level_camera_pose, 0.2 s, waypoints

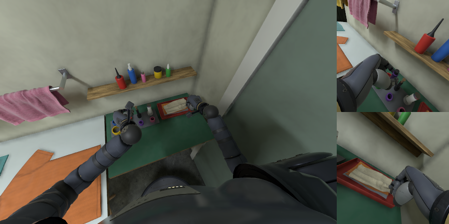R 126 575 480, -19 91 37, -27 -41 87, 0, tips 21 44 80, 18 48 124, 6 44 74, -10 40 66, -23 39 59. L -210 477 359, 13 57 81, 99 0 -16, 6, tips 15 -32 124, 16 -61 125, 7 -45 62, -10 -42 56, -22 -42 51. Base. Camera 652, 0 81 59, 100 0 0
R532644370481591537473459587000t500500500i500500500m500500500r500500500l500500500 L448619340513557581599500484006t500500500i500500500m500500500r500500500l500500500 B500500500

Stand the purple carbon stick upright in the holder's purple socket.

Rt500500501i500499500m500500501r500500501 L451626341510558581599500487000t501492497i502508498
